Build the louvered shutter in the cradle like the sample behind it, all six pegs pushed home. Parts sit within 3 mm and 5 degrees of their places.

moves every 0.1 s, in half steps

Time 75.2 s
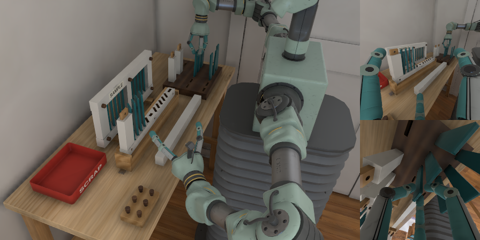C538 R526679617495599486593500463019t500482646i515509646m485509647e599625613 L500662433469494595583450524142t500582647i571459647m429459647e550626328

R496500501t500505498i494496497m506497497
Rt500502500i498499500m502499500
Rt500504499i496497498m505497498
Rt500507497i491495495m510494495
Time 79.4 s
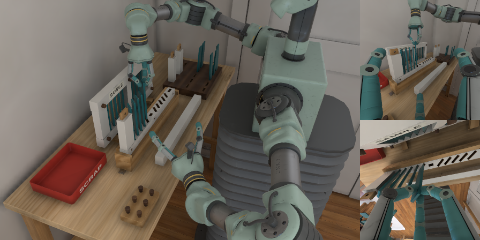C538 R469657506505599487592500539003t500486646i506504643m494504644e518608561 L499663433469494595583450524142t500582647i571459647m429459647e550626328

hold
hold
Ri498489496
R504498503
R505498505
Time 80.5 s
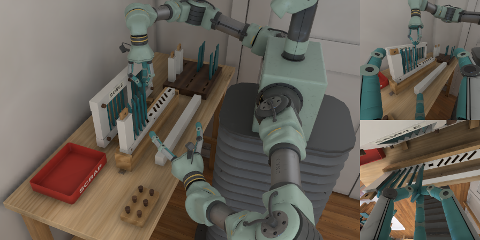C538 R469657506505599487592500539003t500486646i506504643m494504644e518608561 L499663433469494595583450524142t500582647i571459647m429459647e550626328

R506508503500498498500
R506510503
R506512501500498498500
R506514501
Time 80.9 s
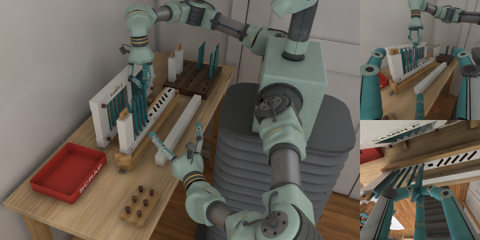C538 R470658506506599487592499540003t500486645i506504643m494504644e518609562 L499663433469494595583450524142t500582647i571459647m429459647e550626328

R506514501
R504514503
R504512503
R504512503
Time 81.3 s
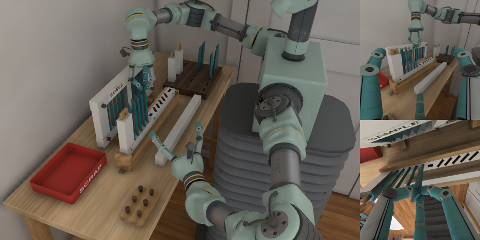C538 R470661506507599487591499541003t500486645i506504643m494504644e518611562 L499663433469494595583450524142t500582647i571459647m429459647e550626328

R504512503
R504514503
R504514503
R504514501
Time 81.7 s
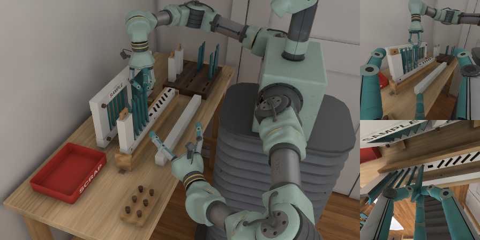C538 R470663506507599487591499541003t500486645i506504643m494504644e517612562 L499663433469494595583450524142t500582647i571459647m429459647e550626328

R504510501
R502506500
hold
hold
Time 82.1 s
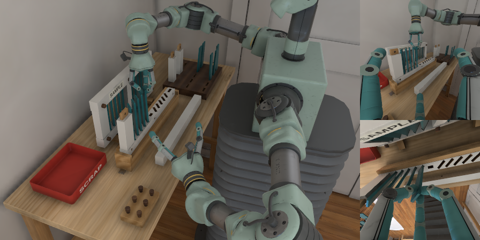C538 R470665506507599487591499541003t500486645i506504643m494504644e517613563 L499663433469494595583450524142t500582647i571459647m429459647e550626328

hold
Rt500514492i498492497m503491496
Rt500505498i500497499m501497499
Rt500499500i501500500m499500500
Rt500498500i502501500m498501500
Rt500497499i503502500m497502500
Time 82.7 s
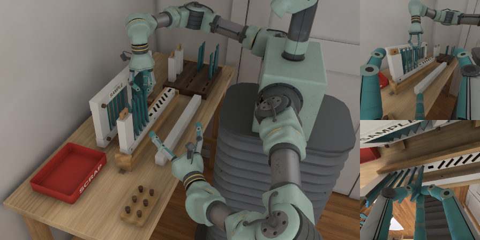C538 R470665506507599487591499541006t500484646i508505644m493505644e517613562 L499663433469494595583450524142t500582647i571459647m429459647e550626328

Ri503502500m497502500
R504498503t500498500
Rt500499501i504502501m496502501
Rt500499501i505502502m495503502
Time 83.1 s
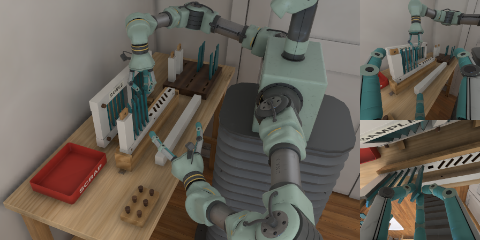C538 R470665506507599487591499541013t500481646i511507644m489507644e517613563 L499663433469494595583450524142t500582647i571459647m429459647e550626328

Ri505503502m494503502
R504496501i504502502
R502490500t500499500
R500478500i502501501
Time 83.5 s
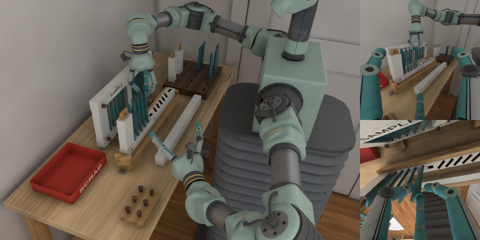C538 R470665506507599487591499541021t500481646i516509646m484509646e517613563 L499663433469494595583450524142t500582647i571459647m429459647e550626328

R501456504
R506438517502504500500t500499500i502501500m499501500
R516446555502512500500
R529466597504522501500m498501500
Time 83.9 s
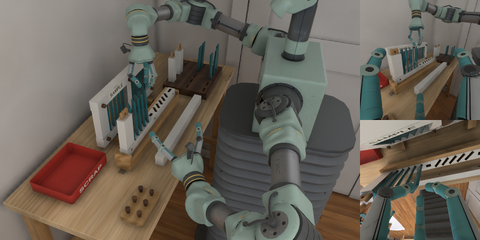C538 R470658508506599487592499539024t500480646i517510646m483510646e519608563 L499663432469494595583450523142t500582647i571459647m429459647e550626328

R540488633506530501500
R545500650506536501500t500499500i501500500
R547504656508538501500
R547506656508538501500t500499500e579512596
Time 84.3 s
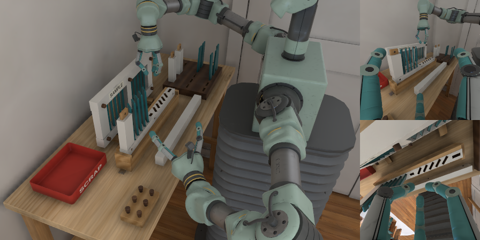C538 R476657531503599490598499521026t500479646i518510646m482511646e529608578 L500662433470494595583450524142t500582647i571459647m429459647e550626328

R547506656508536501500i501501500
R547506656506536501500t500499500m499501500
R547506656506536499500
R548506658506536499500t500499500
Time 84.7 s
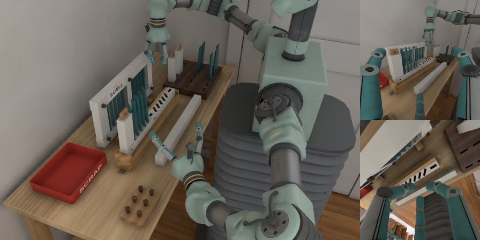C538 R483658554501600492600499502028t500478646i519511646m481511646e542609592 L499663433469494595583450524142t500582647i571459647m429459647e550626328

R547506656508536499500i501500500
R546506658508536501500t500499500m499500500
R547506656508538501500
R547508656508538501500t500499500i501501500
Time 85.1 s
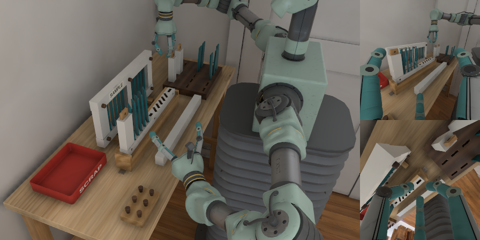C538 R489660578500600496599499483030t500477646i520511646m480511646e554610600 L500663433469494595583450524142t500582647i571459647m429459647e550626328

R547508656508538501500
R544512648508534501500
R535526620506528499500
R527540583504520499500
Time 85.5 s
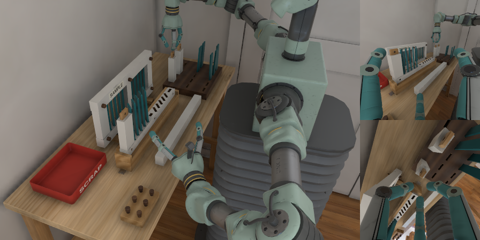C538 R495662599499600499594500466031t500476646i521512646m480511646e565612605 L500662433469494595583450524142t500582647i571459647m429459647e550626328

R516538547
hold
hold
hold
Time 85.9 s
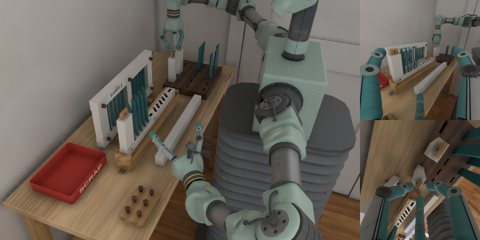C538 R496666604500600500593500463031t500476646i521512646m480511646e566614607 L499662433469494595583450524142t500582647i571459647m429459647e550626328

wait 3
R502498498
R501498496
hold
hold
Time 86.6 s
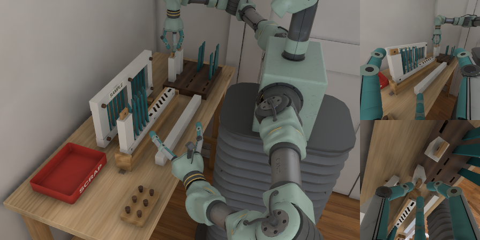C538 R496666603500600500593500463031t500476646i521512646m480511646e566614607 L500662433469494595583450524142t500582647i571459647m429459647e550626328

hold
hold
R502514500
R502530500
R504542501
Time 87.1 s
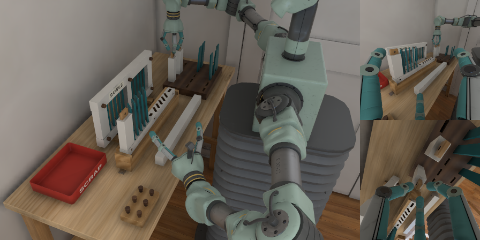C538 R496669603500600500593500463031t500476646i521512646m480511646e566615607 L500662433469494595583450524142t500582647i571459647m429459647e550626328

R504544501
R502532500
hold
R502506500
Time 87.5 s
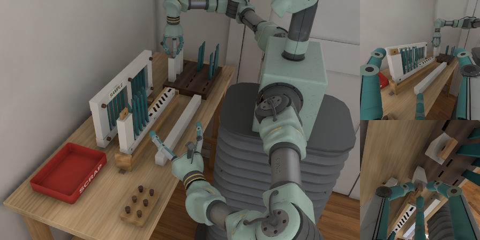C538 R496674603500600500593500463031t500476646i521512646m480511646e566618607 L500662433469494595583450524142t500582647i571459647m429459647e550626328

Rt500503500i497498500m503498500
Rt500504500i496498500
Rt500504500i496498500m503498500
Rt500504500i496498500m504498500
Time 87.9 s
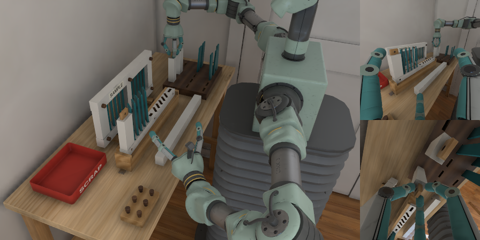C538 R496674603500600500593500463024t500480646i518510646m483510646e567618607 L500662433469494595583450524142t500582647i571459647m429459647e550626328

Rt500504500i496498500
R502498498t500504500i496497500m504498500
Rt500504500i496497500m504498500
Rt500504500i496497500m504498500
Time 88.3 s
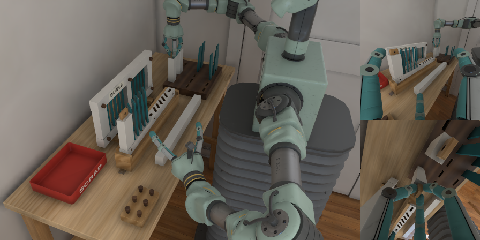C538 R496674603500600500593500463014t500485646i513507647m487508647e567618607 L500662433469494595583450524142t500582647i571459647m429459647e550626328

Rt500502500i496498500m504498500
Rt500504498i495497497m504497497
Rt500512493i485491490m513491491
Rt500518489i478486484m520487485
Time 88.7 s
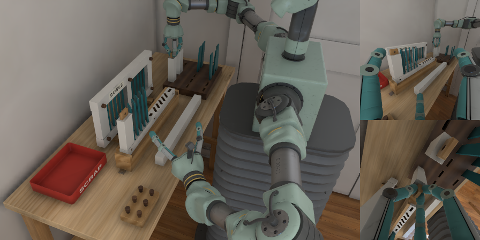C538 R496674603500600500593500463005t500487646i507507644m493506644e567618607 L500662433469494595583450524142t500582647i571459647m429459647e550626328

Rt500515492i485488489m513491491
Ri491489493m509491493
R502492500t500515492m510490493
R502476500i491488492
R502452500t500516491i491487491m510489492
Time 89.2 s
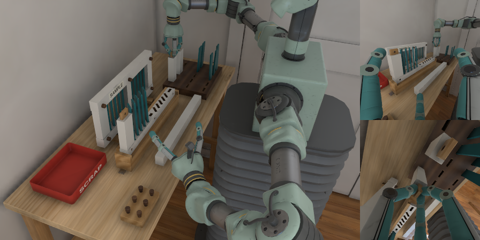C538 R496673603500600500593500463004t500487646i506506644m494506644e567618607 L500662433469494595583450524142t500582647i571459647m429459647e550626328

R502428498t500517491i491486491
R503408494t500517490m511488491
R498398473t500519489i488485489m513487490
R491398446t500521487i487483487m514486488
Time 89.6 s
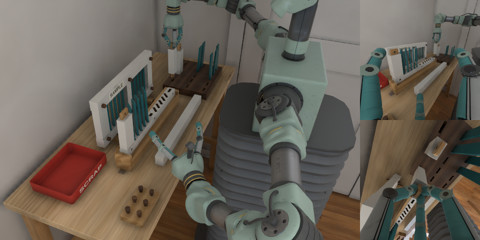C538 R496661602500600500593500463003t500487646i506506644m494505644e566612606 L500662433469494595583450524142t500582647i571459647m429459647e550626328

R480420410t500520488
R474448381
R469474360
R468488352
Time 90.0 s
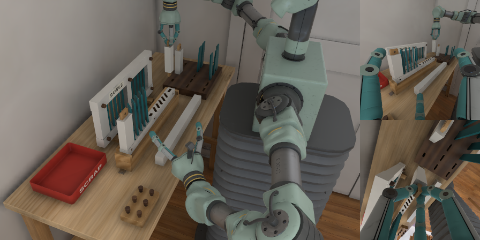C538 R492653585500600500593500463003t500487646i506505644m494505643e560607602 L499663433469494595583450524142t500582647i571459647m429459647e550626328

R469492348t500521488i488483488m513486489
R469494348500500502500
R469494348
R469494348t500521487i489482488m512485489
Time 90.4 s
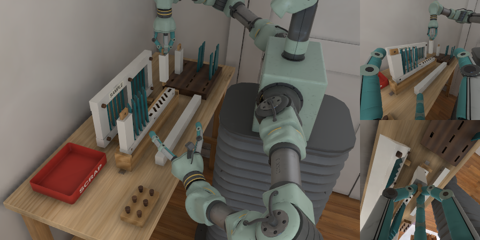C538 R487652562500600501593501463003t500487646i506505644m494505643e549606596 L499662433469494595583450524142t500582647i571459647m429459647e550626328

R469494348
R467494350
R467494350i490482489m511485490
R467494350
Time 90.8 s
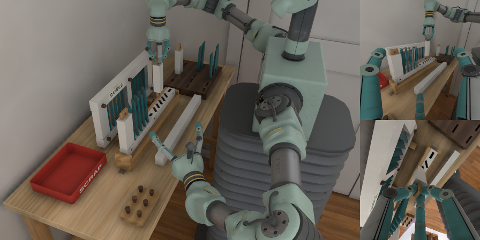C538 R482652543500600501593501463003t500486646i506505644m494505643e537605586 L499663433469494595583450524142t500582647i571459647m429459647e550626328

R469494350
R470496354m510485490e419508400
R475500375e432510410
R481504402
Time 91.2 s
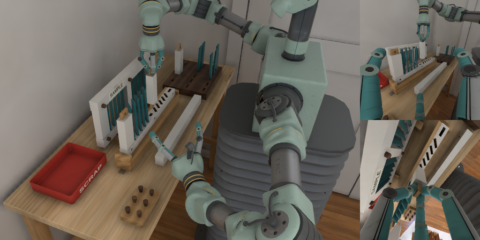C538 R476651518500600501593501463003t500486646i506505644m494504644e524605571 L499663432469494595583450524142t500582647i571459647m429459647e550626328

R490504440t500522486i491482490m509485491
hold
R501500490
Rt500523486i492482490m508485491
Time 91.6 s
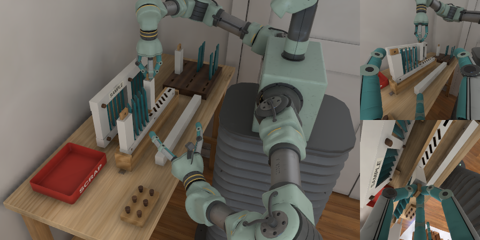C538 R475652513499600500593501463003t500486646i506504644m494504644e521606566 L499663433469494595583450524142t500582647i571459647m429459647e550626328

hold
hold
R502498500
R504502503500496500500
R504506503500492498500
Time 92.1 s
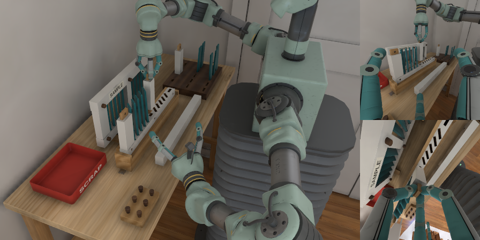C538 R475652513499600500593501464003t500486646i506504644m494504644e521606565 L499663433469494595583450524142t500582647i571459647m429459647e550626328

R504510503i493482490m507485491
R504512503500492498500
R504514501
R504514501
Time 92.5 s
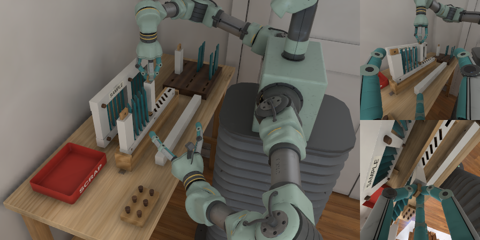C538 R475655513501600501595500467003t500486646i506504644m494504644e520607565 L499663433469494595583450524142t500582647i571459647m429459647e550626328

R504514501t500524485i493483491m506484492
R504512503
R504514503
R504514503
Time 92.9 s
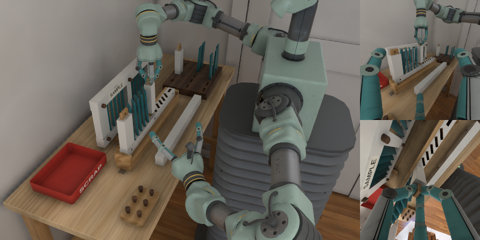C538 R476657513500600501595500468003t500486646i506504644m493504644e520609566 L499663433469494595583450524142t500582647i571459647m429459647e550626328

R502514502
R502514500
R502512500
R504512501
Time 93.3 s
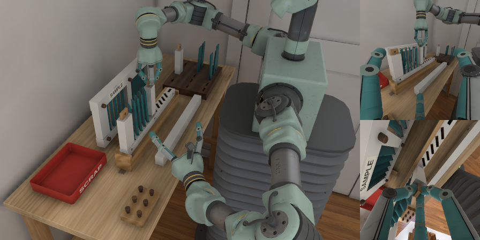C538 R475660513501600501595500468003t500486646i506504644m493504644e520610566 L499663433469494595583450524142t500582647i571459647m429459647e550626328

R504512501
R504514503
hold
hold
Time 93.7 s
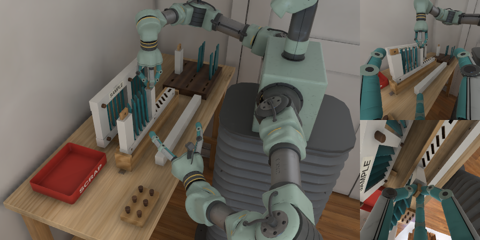C538 R476662513501600501595500468003t500486646i506504644m493504644e520612567 L499663433469494595583450524142t500582647i571459647m429459647e550626328

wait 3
Rt500519489i493490494m507492495
Rt500507497i498495498m502496498
Rt500499500i501500500m499500500
Rt500498500i502500500m498500500
Rt500497500i503501500m497501500
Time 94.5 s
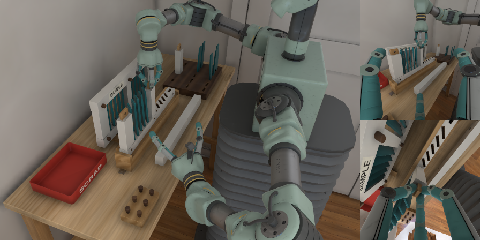C538 R476662513500600501595500468008t500483646i507506645m492505644e520612567 L499663433469494595583450524142t500582647i571459647m429459647e550626328

Rt500496500i504501500m496501500
Rt500494500i510504501m491504501
Rm492504502
Rt500499501i507503502m494504502
